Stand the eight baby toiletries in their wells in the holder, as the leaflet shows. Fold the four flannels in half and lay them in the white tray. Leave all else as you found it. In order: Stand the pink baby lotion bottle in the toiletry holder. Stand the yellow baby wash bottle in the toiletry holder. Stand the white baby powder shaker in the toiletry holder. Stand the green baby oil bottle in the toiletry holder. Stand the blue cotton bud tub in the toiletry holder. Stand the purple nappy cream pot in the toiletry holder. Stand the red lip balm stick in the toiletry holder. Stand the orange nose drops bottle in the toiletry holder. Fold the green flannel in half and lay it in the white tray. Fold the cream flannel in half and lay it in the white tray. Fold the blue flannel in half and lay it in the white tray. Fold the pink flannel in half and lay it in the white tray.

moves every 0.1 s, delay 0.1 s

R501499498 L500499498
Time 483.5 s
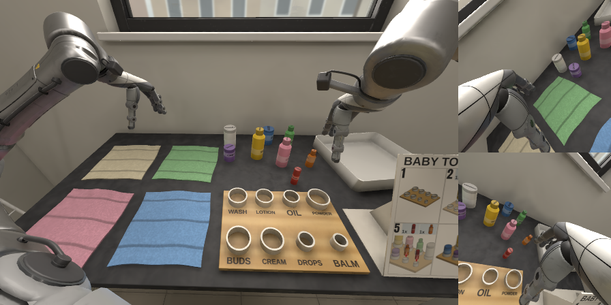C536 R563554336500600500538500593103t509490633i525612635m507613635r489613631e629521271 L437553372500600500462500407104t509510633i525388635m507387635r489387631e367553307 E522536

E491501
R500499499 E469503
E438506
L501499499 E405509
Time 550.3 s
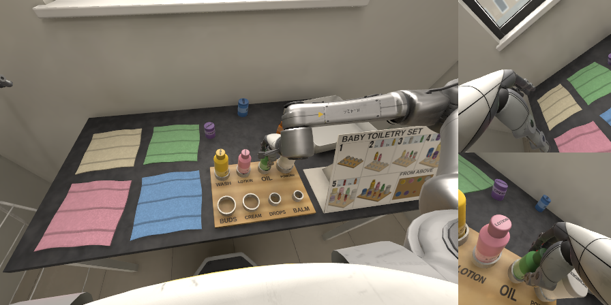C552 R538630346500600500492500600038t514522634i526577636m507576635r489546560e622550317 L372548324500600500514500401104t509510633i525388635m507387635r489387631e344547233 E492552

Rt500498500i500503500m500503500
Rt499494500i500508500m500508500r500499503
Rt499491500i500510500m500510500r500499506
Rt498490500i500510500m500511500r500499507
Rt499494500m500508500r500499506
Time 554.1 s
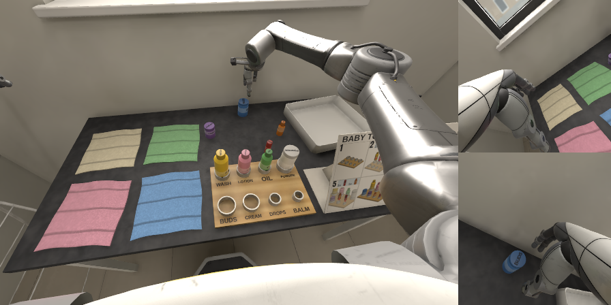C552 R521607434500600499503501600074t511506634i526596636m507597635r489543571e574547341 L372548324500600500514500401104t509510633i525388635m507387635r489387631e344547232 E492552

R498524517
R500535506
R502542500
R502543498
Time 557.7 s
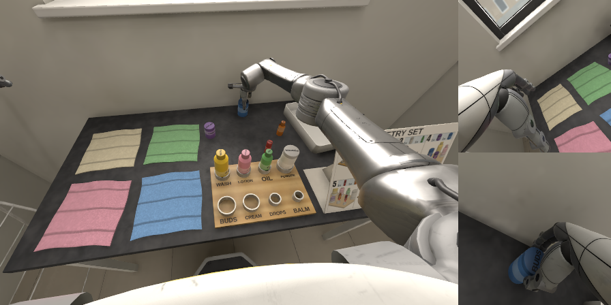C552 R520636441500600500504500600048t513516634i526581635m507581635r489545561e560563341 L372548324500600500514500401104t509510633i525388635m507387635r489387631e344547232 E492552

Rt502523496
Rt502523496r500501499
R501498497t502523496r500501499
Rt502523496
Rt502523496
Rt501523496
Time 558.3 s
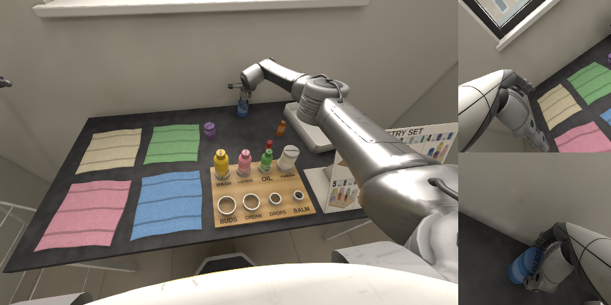C552 R520636441500600500504500600048t513516634i526581635m507581635r489546560e560563341 L372548324500600500514500401104t509510633i525388635m507387635r489387631e344547232 E492552

Rt501523496m500489497
R501495498t501523496
R501489498t501523496
R501480498t501523496
R501472498t501523496i499489498
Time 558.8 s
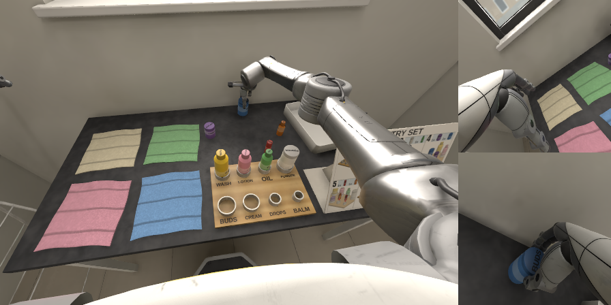C552 R520632441500600500504500600048t513516634i526581635m507581635r489546560e562561341 L372548324500600500514500401104t509510633i525388635m507387635r489387631e344547232 E492552

R501467495t501523496
R500465489t501523496
R497467481t501523496
R494474470499499501500t501523496
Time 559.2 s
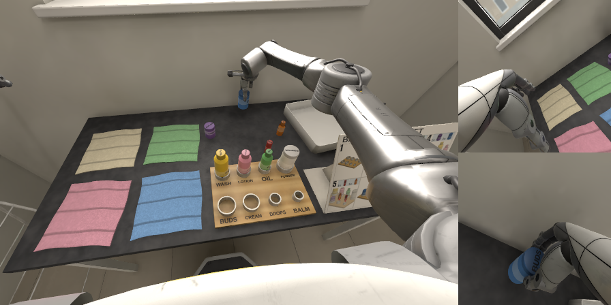C552 R519618436500600501504499600048t513516634i526581635m507581635r489546560e571552341 L372548324500600500514500401104t509510633i525388635m507387635r489387631e344547232 E492552

R493479463499498500500t501523496
R493481460499498500500t501523496
R492482459498498500500t502523496
R492483459498498500500t502523496
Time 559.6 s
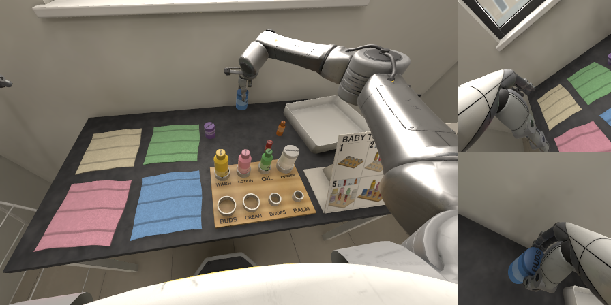C552 R515609418500600501501499600048t513516634i526581635m507581635r489546560e583544339 L372548324500600500514500401104t509510633i525388635m507387635r489387631e344547232 E492552

R492483459499498500500t502523496
R492483460499498500500t502523496
R492482460498498500500t502523496
R492481460498498500500t502523496e508493497
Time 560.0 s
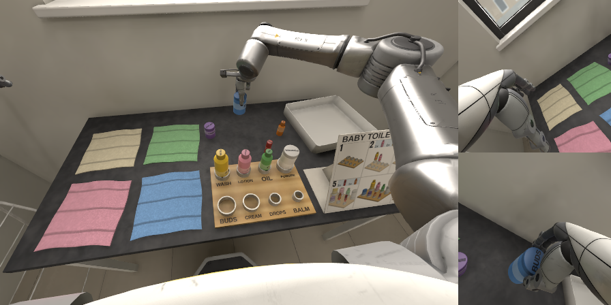C552 R512603403500600501499499600048t513516634i526581635m507581635r489546560e590538337 L372548324500600500514500401104t509510633i525388635m507387635r489387631e344547232 E492552

R491482459499498500500t502523496e507493497
R492483459499498500500t502523496e503489498
R492483460499498500500t502523496
R492482460499498500500t502523496
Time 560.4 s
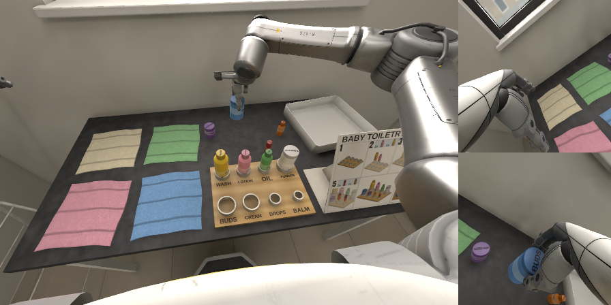C552 R507594384499600501496499600048t513516634i526581635m507581635r489546560e593533335 L372548324500600500514500401104t509510633i525388635m507387635r489387631e344547233 E492552

R492483460499498500500t502523496
R492483459499498500500t502523496
R492485459499498499500t502523496
R493490458499498499500t502523496
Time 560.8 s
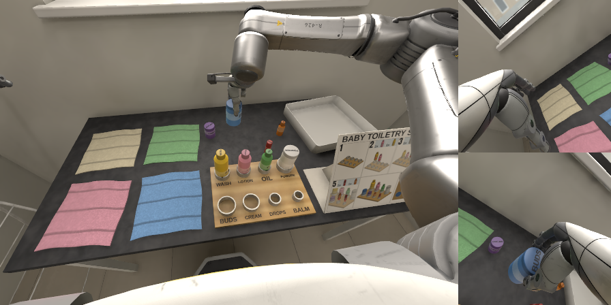C552 R504588367500600501493499600048t513516634i526581635m507581635r489546560e593528335 L372548324500600500514500401104t509510633i525388635m507387635r489387631e344547233 E492552

R494495457t502523496
R495498456499499500500t502523496
R495498456499498500500t502523496
R495499456t502523496
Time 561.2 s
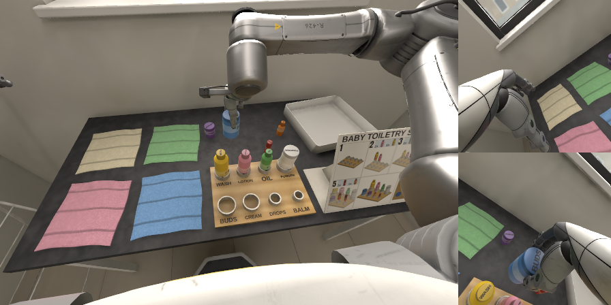C552 R501587348500600501490499600048t513516634i526581635m507581635r489546560e590526336 L372548324500600500514500401104t509510633i525388635m507387635r489387631e344547233 E492552

R495500455499499500500t502523496
R495500455499499500500t502523496
R495499456499498500500t502523496
R495499456t502523496
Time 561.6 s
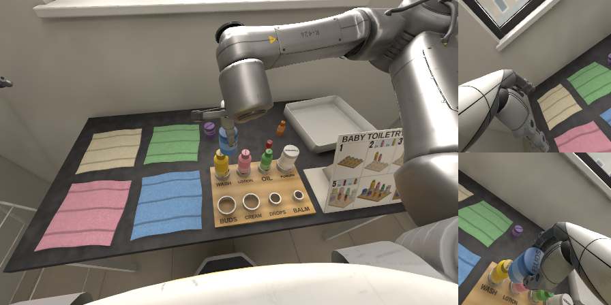C552 R499587330499600501489499599048t513516634i526581635m507581635r489546560e582525338 L372548324500600500514500401104t509510633i525388635m507387635r489387631e344547233 E492552

R495501456499499499500t502523496e467492507
R495504458499499499500t502523496e463481504
R497512463t502523496e463481502
R500524471499499500500t502523496e466498502
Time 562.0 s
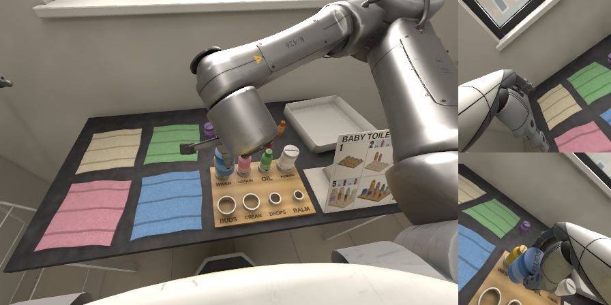C552 R497590315500600501488499599048t513516634i526581635m507581635r489546560e567518340 L372548324500600500514500401104t509510633i525388635m507387635r489387631e344547233 E492552

R502533477t502523496e468507503
R503537481t502523496e466512502
R503538483t502523496e466515502
R503539486t502523496e468516501
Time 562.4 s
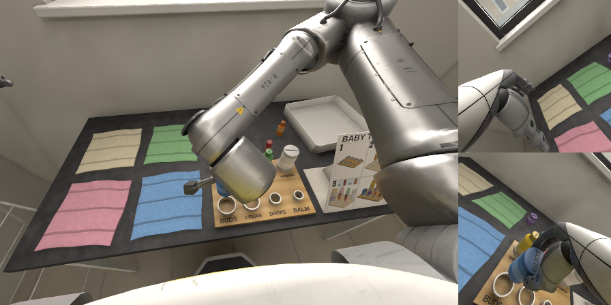C552 R498606306500600500487500599048t513516634i526581635m507581635r489546560e552523341 L372548325500600500514500401104t509510633i525388635m507387635r489387631e344547233 E492552

R502536490t502523496m499489498
R502531495t502523496
R502524498t502523496
R502516499t502523496
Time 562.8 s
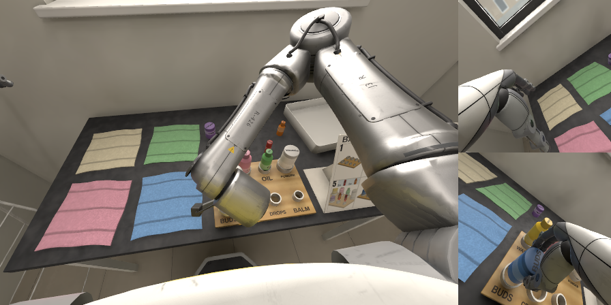C552 R498620304500600500487500599048t513516634i526581635m506581636r489546560e545534342 L373548325500600500514500401104t509510633i525388635m507387635r489387631e345547233 E492552

R501508499t502523496
Rt502523496
R501500499t502523496
Rt502523496
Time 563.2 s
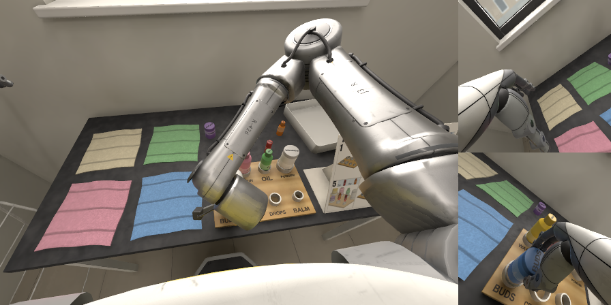C552 R498623304500600500487500599048t513516634i526581635m506581636r489546560e544536342 L372548324500600500514500401104t509510633i525388635m507387635r489387631e345547233 E492552

Rt502523496m500489497
R501499499t502523496
Rt502523496
Rt502523496
R501500500t502523496
Rt502523496
